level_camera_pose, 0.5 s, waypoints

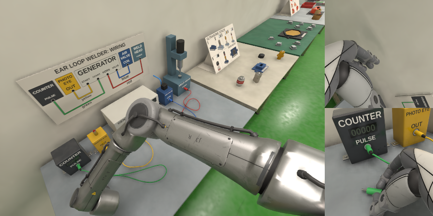R -393 699 199, -66 75 -11, -13 2 99, 0, tips 18 39 123, 19 64 124, 7 47 80, -11 43 71. L -515 229 -95, 12 14 98, 90 -44 -5, 104, tips 9 10 133, 25 -112 135, 6 -113 135, -11 -113 131. Base. Camera 704, -5 71 70, 100 7 0
R402675300434575489487502599000t500500500i500500500m500500500r500500500 L371557226512514598590456495104t500500500i500500500m500500500r500500500 B500500500

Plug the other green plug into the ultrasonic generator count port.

R402675300434574488486503599000t502517494i503484492m500500495r500501496
